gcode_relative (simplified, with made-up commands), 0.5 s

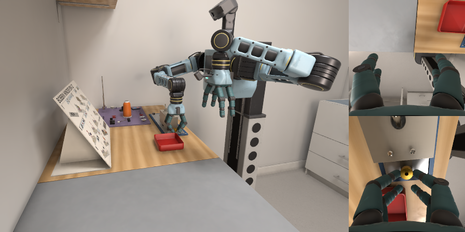R 331 52 35, 0 0 -100, -100 9 0, 22, tips 18 -19 131, 19 19 132, -19 17 131, -19 -17 131. L 285 361 219, 0 0 -100, 0 -100 0, 112, tips 19 66 131, 19 -66 131, -19 -66 131, -19 66 131. Base. Camera 658 1001 406, -30 -91 -29, -95 31 2

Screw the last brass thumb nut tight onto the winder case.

T1 G91 G1 X0.4 Y0.4 Z0.5 A0.0 B0.2 C-1.1 S30.5
T1 M100 (thumb) 0.2 -6.1 -0.4
T1 M100 (index) 0.0 5.7 -0.7
T1 M100 (middle) 0.0 5.6 0.0
T1 M100 (ring) 0.0 -5.7 0.0
